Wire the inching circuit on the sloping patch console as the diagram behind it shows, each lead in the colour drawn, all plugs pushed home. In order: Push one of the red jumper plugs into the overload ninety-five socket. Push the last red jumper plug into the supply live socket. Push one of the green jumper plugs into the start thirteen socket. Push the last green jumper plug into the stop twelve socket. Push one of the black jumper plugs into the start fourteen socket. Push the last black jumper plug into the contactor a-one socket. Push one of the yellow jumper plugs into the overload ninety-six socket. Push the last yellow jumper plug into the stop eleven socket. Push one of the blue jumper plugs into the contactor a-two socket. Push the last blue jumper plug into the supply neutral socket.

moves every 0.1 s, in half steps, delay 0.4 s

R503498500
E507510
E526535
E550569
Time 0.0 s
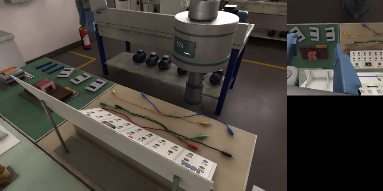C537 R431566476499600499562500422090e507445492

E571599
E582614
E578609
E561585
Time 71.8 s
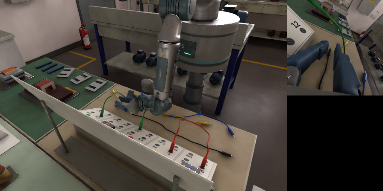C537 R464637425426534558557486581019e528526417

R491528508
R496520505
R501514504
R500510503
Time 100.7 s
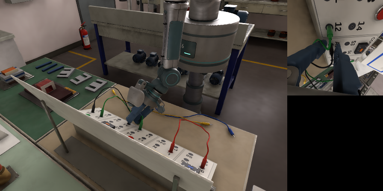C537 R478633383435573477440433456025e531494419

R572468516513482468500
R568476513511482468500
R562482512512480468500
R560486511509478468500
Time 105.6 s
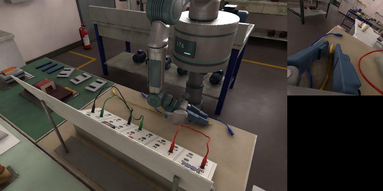C537 R566647390587534464467488407020e517531425

hold
hold
hold
hold
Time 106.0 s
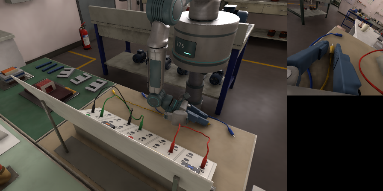C537 R566647390587533465466489406019e517532425

hold
hold
R497496497
R499484496
R502460499
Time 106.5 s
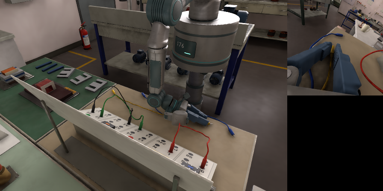C537 R566647391588533465467488406010e517532425

R506436506503498503500
R517420513508496510500
R528418518514492516500
R529436523516490523500
R523458528518490529500
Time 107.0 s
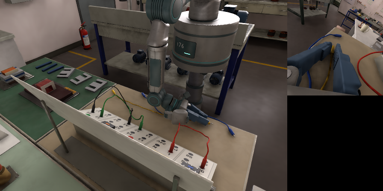C537 R566644390587534464466488407010e517528424

R512464529517490533500
R503462528515492534500
R500460526511492535500
R501460524509492537500
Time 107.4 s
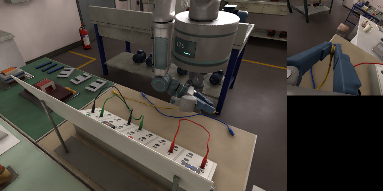C537 R571629393583547471471492405010e522505421

R505460520507490537500
R510462517505486538500
R518466512502484536500
R523468508501484534500
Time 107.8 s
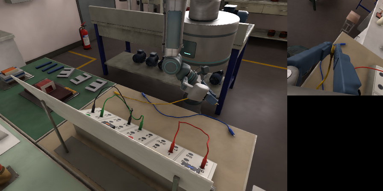C537 R572620399568571482479496402010e535478422

R526470505498482534500
R528472501497482534500
R528474494493482532500
R527476487490482532500
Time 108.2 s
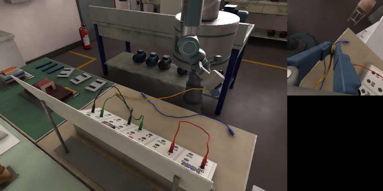C537 R574614402551585489488494401010e547465424

R520476478489484533500
R512478469487488535500
R500480455484492534500
R485482444481496533500
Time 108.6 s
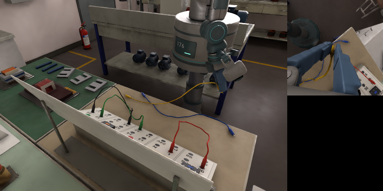C537 R580608401530595492502491400010e564454428

R464484433481502533500
R446486424480508532500
R433490417479512530500
R427494414479516528500
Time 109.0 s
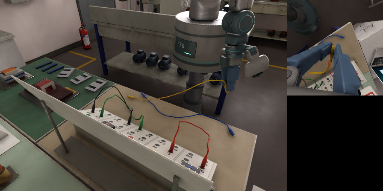C537 R583604394507599485514484402010e578449431

R421498415481516525500
R421502419481516525500
R420508422480516523500
R420514422481518524500
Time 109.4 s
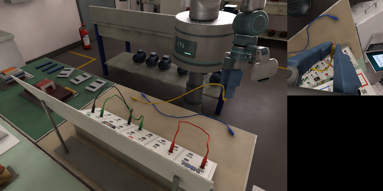C537 R572602378484595472515474405010e581451429

R422526423482516525500
R427538426485516523500
R437556435486514522500
R447568445486512518500
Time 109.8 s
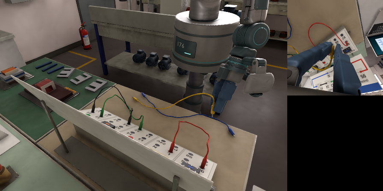C537 R556602360464586463509464407010e578460422

R464564460491506512500
R476550476494504506500
R487532489
R494518497
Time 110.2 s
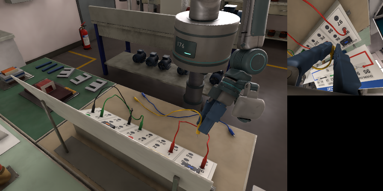C537 R541611344447574460505455411010e576477413

R498506500
hold
hold
hold
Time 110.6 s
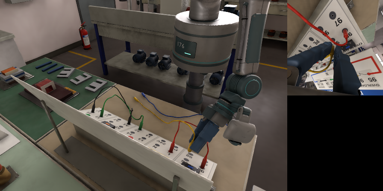C537 R535622337441569459504452413010e575493407

hold
R500498504498500500500
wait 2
R500496502
hold
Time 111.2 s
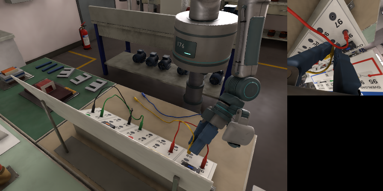C537 R535623337441569459504452413010e574494407

hold
hold
hold
hold
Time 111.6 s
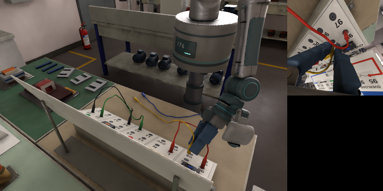C537 R535623337441569458504451413010e574494407

hold
hold
hold
R498500502
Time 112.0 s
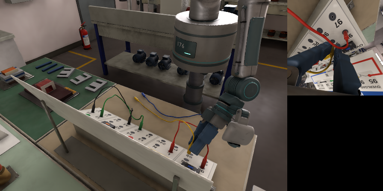C537 R535623337441569458504451413010e574494407

R498506502500502502500
R498508500
R500506500
R498504498
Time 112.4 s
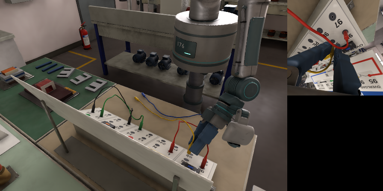C537 R535623337441569458504451413010e574494407

R498504498
R498506498
R498506500
R496506498
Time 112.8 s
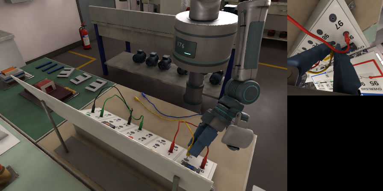C537 R535625336440568459504451413010e574497406

R496508498
R496510496
R496510496
R494510497498498498500
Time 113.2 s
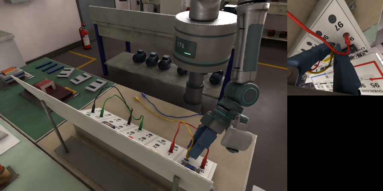C537 R534627335440568459504451413010e574498406

R493514495
R491514495500498498500
hold
R494510497
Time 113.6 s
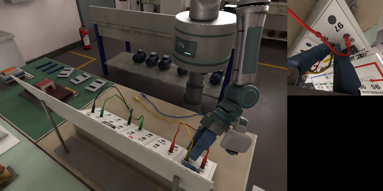C537 R534628335439568459504451413010e574500406

hold
hold
hold
R496506498
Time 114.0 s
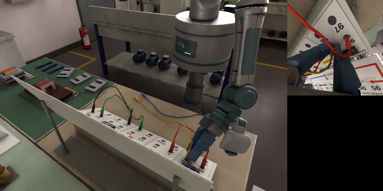C537 R533629334440568458504451413010e573501406

R496502500
R498500502
R500496504500500500500
R500494504
hold
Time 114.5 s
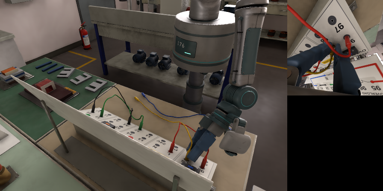C537 R533629334440568459504451413010e573501406

hold
hold
hold
R500494504500500502514
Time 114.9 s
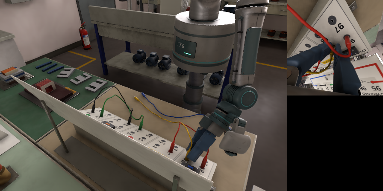C537 R533629334440569459504451413010e574500406

R500496502
hold
hold
hold
hold
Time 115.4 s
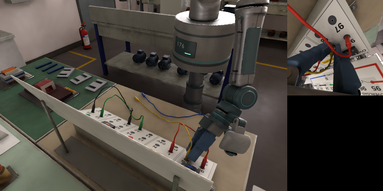C537 R533629334440568459504451413016e574500406

hold
R503494506
R514482515502494500500
R523466526508486497500
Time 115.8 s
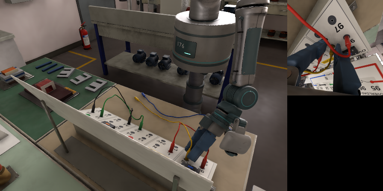C537 R533629334440568459505451413025e574501406

R525460536514478497500
R522464539516472495500
R514472540518468494500
R505476540519466493500
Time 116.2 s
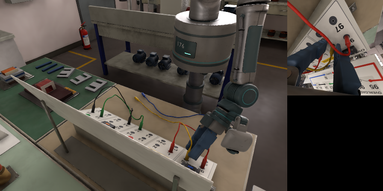C537 R535627336441569458507453412025e574499406

R500480542519466493500
R499484545520468492500
R497486547519468491500
R492486552519470490500
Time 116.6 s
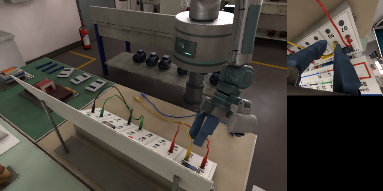C537 R539620343453576455525463411025e572485410

R484488563522474485500
R479488572523480480500
R472490578523490476500
R470492578523498474500
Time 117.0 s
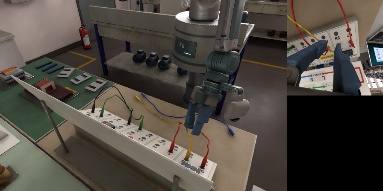C537 R539617352468584457544473415025e565475414

R475496565518502479500
R483496541510502485500
R491500530505502489500
R492500528504502490500
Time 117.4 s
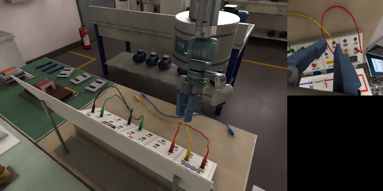C537 R533615367485594468551479417025e554467421

R489500529504502490500
R490498527504502490500
R490498527505502491500
R486500534506500490508
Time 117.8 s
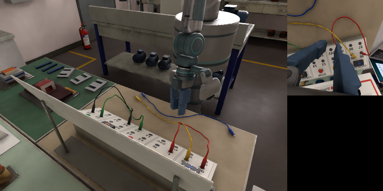C537 R530615374495597476548481414025e547465425

R475500553512492484500
R466500571517482480520
R465502570518474483500
R471502560517468490500
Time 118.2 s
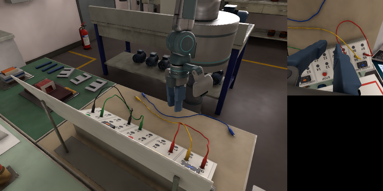C537 R528615379501598479546481413025e542464427

R475502549516466495500
R478502544517464496500
R477504541517464497500
R477504543516466496500
